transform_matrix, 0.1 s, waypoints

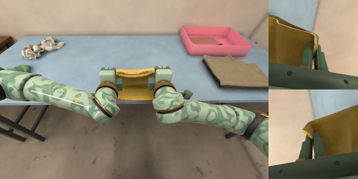R 533 -95 181, 97 -1 -24, -24 -1 -97, 6. L 536 88 172, 97 2 -25, 25 -1 97, 6. Base. Head 0 50. Camera 178 0 486, 64 0 -77, 0 -100 0
right matrix: -0.006 -0.241 0.970 0.533 -1.000 -0.011 -0.009 -0.095 0.013 -0.970 -0.241 0.181; gripper: 0.006
left matrix: -0.019 0.251 0.968 0.536 1.000 -0.009 0.022 0.088 0.014 0.968 -0.250 0.172; gripper: 0.006
base: 0.000 0.000 0.000
head: -0.002 0.872

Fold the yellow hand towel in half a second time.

right matrix: -0.007 -0.191 0.982 0.538 -1.000 -0.011 -0.009 -0.095 0.013 -0.981 -0.191 0.221; gripper: 0.007
left matrix: -0.020 0.255 0.967 0.541 1.000 -0.008 0.023 0.088 0.013 0.967 -0.255 0.211
head: -0.002 0.867
